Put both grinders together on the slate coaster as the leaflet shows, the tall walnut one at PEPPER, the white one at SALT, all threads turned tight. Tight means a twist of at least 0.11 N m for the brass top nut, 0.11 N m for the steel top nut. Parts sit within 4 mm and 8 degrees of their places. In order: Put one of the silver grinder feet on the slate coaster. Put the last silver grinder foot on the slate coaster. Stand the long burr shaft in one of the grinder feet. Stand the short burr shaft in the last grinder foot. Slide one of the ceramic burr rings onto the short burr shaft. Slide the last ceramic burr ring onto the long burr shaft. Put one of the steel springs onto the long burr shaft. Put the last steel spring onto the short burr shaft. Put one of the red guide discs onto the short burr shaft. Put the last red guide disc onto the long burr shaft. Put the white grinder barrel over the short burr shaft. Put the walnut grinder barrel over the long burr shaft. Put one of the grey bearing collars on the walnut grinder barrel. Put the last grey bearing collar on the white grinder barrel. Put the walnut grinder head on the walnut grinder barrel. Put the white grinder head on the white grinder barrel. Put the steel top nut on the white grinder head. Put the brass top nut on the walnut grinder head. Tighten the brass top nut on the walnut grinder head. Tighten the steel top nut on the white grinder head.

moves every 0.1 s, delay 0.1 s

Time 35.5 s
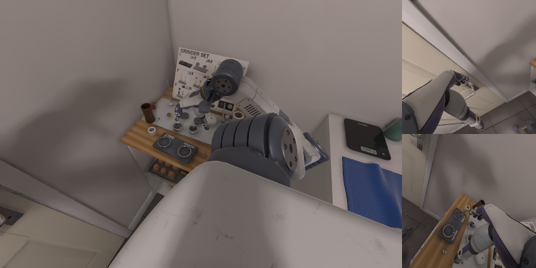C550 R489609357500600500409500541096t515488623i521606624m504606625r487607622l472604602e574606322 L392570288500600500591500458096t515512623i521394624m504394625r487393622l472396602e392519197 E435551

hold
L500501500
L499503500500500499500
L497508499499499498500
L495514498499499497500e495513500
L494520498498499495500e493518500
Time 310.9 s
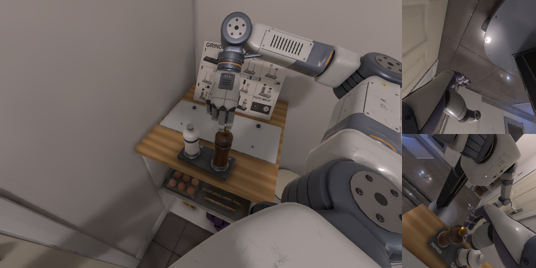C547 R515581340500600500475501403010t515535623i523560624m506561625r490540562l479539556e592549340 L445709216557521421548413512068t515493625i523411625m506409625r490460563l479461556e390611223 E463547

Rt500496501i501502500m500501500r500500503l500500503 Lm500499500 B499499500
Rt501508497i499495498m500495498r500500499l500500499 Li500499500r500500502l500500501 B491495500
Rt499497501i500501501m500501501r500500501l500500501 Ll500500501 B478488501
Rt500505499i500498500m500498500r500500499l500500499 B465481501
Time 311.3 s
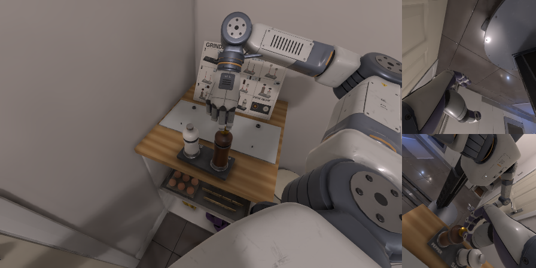C547 R516581340501600500475500403006t516537623i523559624m506558624r490540565l479539559e593549339 L445709215557520421548413512071t515496625i524410625m506410625r490460565l479461559e390611222 E463547

Rt501510497i499495499m499496498r500500497l500500497 B456476500
Rt500497501i500501500m500502500r500500501l500500501 B452474500
Rt499493502m500503501r500500502 B454475500
Ri501504501r500500502l500500502 B462479501
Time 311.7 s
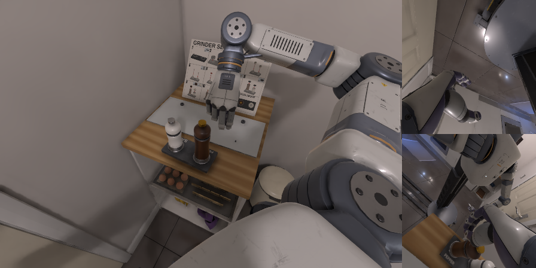C547 R515581340500600500475501403000t516543622i523555624m506555623r490540564l478539557e591549340 L445709216557521421548413512072t515496625i524410625m506410625r490460566l479461559e389611223 E463547

B474486501
L498501501 B489494500
Rl501500500
hold
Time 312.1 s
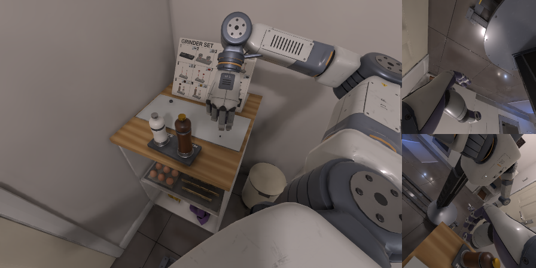C547 R515581341500600501475501403009t515535624i524559625m506559625r490540566l478539559e590549341 L444709216557521421548413512072t515496625i524410625m506410625r490460566l479461559e388611223 E463547

hold
hold
hold
hold
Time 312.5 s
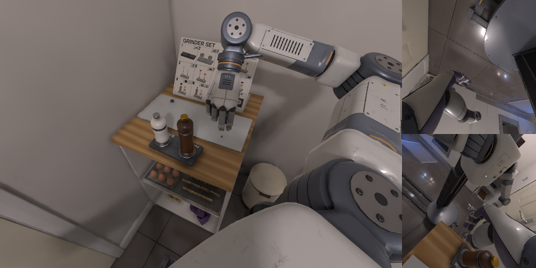C547 R515581340501600500475501403009t515535624i524559625m506559625r490540566l479539559e592549340 L445709216557521421548413512072t515496625i524410625m506410625r490460566l479461559e390611223 E463547

hold
R485500507 L502489512505498499500
R471499513 L505477525511496498500
R459498518 L506467536516495497500
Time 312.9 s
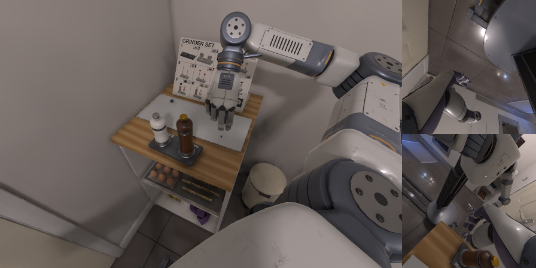C547 R514581341500600500475501403009t515535624i524559625m506559625r490540566l479539559e590549341 L445707217558522422548413510072t515496625i524410625m506410625r490460566l479461559e388610222 E463547

R452498521 L507464540518494496500
R449498522e452492523 L508461542519493495500
R452498521e453493519 L509461541519493495500
R462502517500500501500e463496513 L509461541519494496500
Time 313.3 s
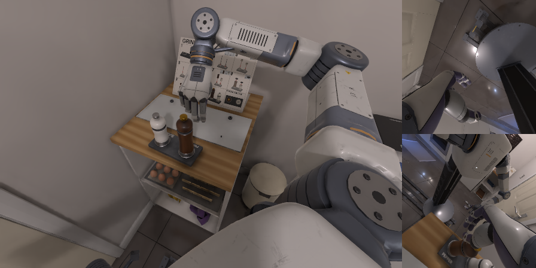C547 R495581349501600500475500403009t515535624i524559625m506559625r490540566l479539559e573546351 L448694233565537434543410492072t515496625i524410625m506410625r490460566l479461559e380601218 E463547

R474506512e474498508 L509461541519494496500
R487505506 L509461541519493495500
R496502502 L509462541519493495500
R500500500 L509462541519493495500e493487495
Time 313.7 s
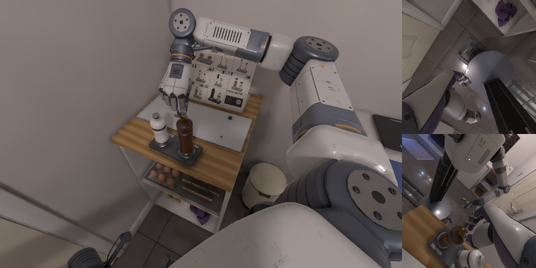C547 R484582354500600499475499403009t515535624i524559625m506559625r490540566l479539559e561545355 L452678251573549452540413471072t515496625i524410625m506410625r490460566l479461559e375593215 E463547

L509462541519493496500e494489497
L508462542520493496500e495491497
L508463541520494496500
L509462541519494495500
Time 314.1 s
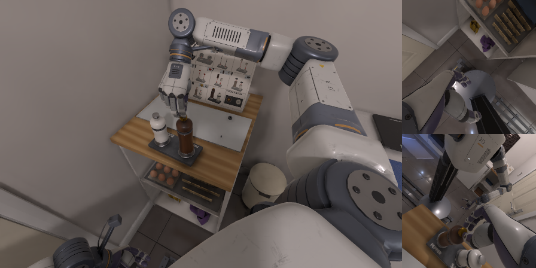C547 R483582355500600500475500403009t515535624i524559625m506559625r490540566l479539559e561545355 L456663268579555473539421452072t515496625i524410625m506410625r490460566l479461559e372588213 E463547

L509463541519493495500
L509463541519493495500
L509463541519493496500
L510464541519494496500
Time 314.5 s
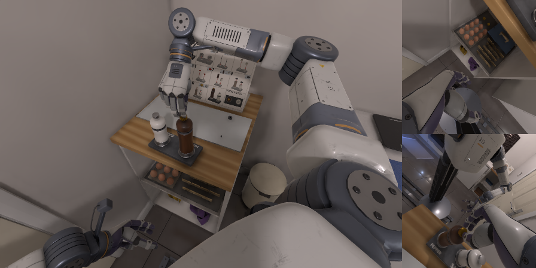C547 R483582355500600500475500403009t515535624i524559625m506559625r490540566l479539559e561545355 L459648286584555495539434436072t515496625i524410625m506410625r490460566l479461559e372588213 E463547

L509464541520493495500e506509508
L509464541520493495500
L509464541520493496500
L509465541519493496500
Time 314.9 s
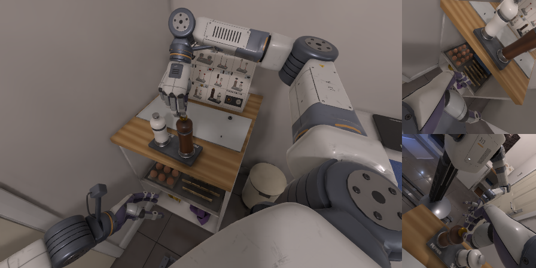C547 R483582355500600500475500403009t515535624i524559625m506559625r490540566l479539559e561545355 L463632304586548517542451424072t515496625i524410625m506410625r490460566l479461559e375592217 E463547

L509465541519493496500
L509464542519493495500
L510464542520493495500
L510465542520493496500e527527520
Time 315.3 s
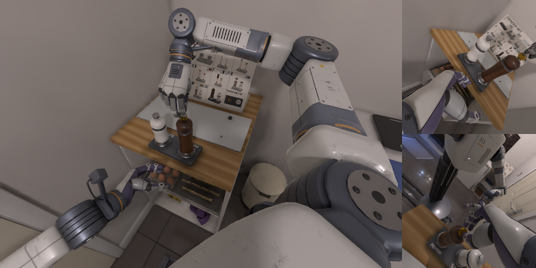C547 R483582355500600500475500403009t515535624i524559625m506559625r490540566l479539559e561545355 L467617321586536536547470417072t515496625i524410625m506410625r490460566l479461559e381601223 E463547

L510465542520493496500e530526522
L511467542518493496500
L514471540517494496500
L519479537513495497500
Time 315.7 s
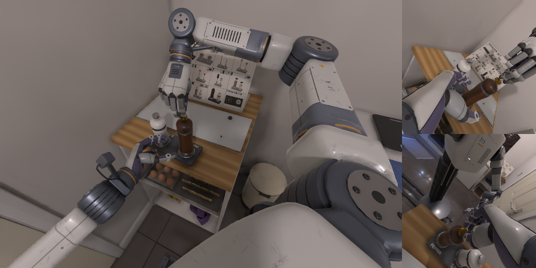C547 R483582355500600500475500403009t515535624i524559625m506559625r490540566l479539559e561545355 L471602339584519551553490416072t515496625i524410625m506410625r490460566l479461559e393611232 E463547

L524487532509496498500
L525495525e533511523
L522500518502499500500e524505518
L514501510e514502511
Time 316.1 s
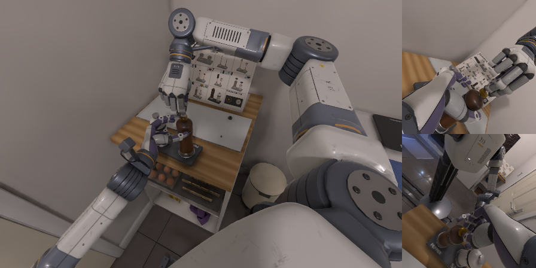C547 R483582354500600500475500403009t515535624i524559625m506559625r490540566l479539559e561545355 L479596352582509557557500418072t515496625i524410625m506410625r490460566l479461559e407618242 E463547

hold
hold
hold
hold
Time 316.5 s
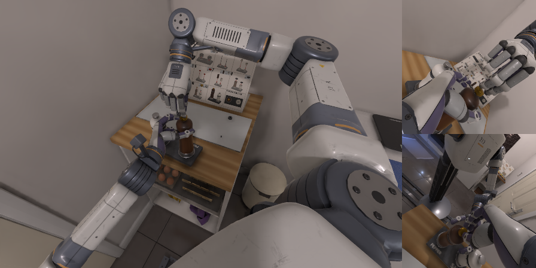C547 R483582355500600500475500403009t515535624i524559625m506559625r490540566l479539559e561545355 L483596355581509557558500418072t515496625i524410625m506410625r490460566l479461559e411618245 E463547

L500500501t500497500i500505500m500505500
hold
Lt500497500i500505500m500505500
Lt500497500i500505500m500505500
Lt500497500i500505500m500505500
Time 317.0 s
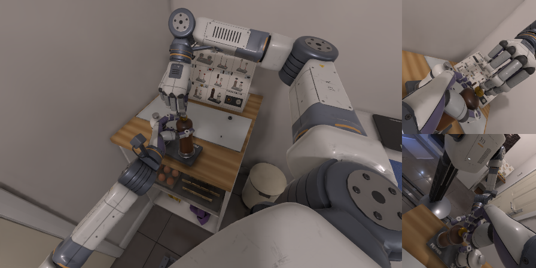C547 R483582354500600500475500403009t515535624i524559625m506559625r490540566l479539559e561545355 L483596355581509557558500418065t515494625i524414625m506414625r490460566l479461559e411618245 E463547

Lt500497500i500505500m500505500
Lt500497500i500505500m500505500
Lt500497500i500505500m500505500
Lt500496500i500505500m500505500
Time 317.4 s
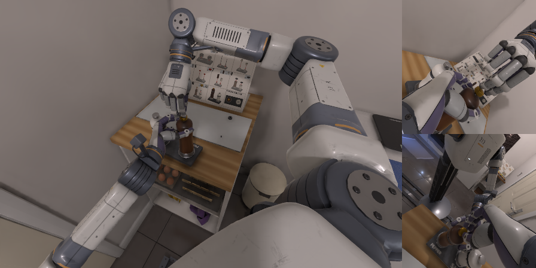C547 R483582355500600500475500403009t515535624i524559625m506559625r490540566l479539559e561545355 L483596355581509557558500418055t515491625i524421625m506420625r490460566l479461559e411618245 E463547

Lt500496500i500505500m500505500
Lt500501500i500505500m501500500
Lt500499500i500501500m500501500
Lt501488499i499504499m500506498r500500498l500500499
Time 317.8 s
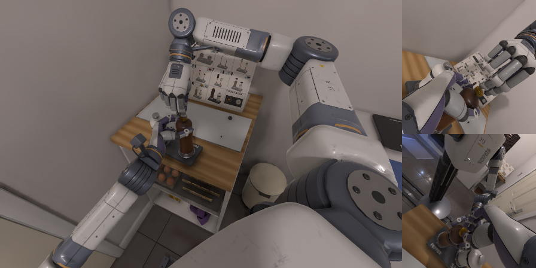C547 R483582355500600500475500403009t515535624i524559625m506559625r490540566l479539559e561545355 L483596355581509557558500418050t515489625i524426626m506424626r490460566l479461559e411618245 E463547

Lt501475496i499509498m500511497r500500497l501500497
Lt502470494i498513497m500514496
Lr500500497l501499497
Lt501472494i498515497m499518495r500500497l501500498
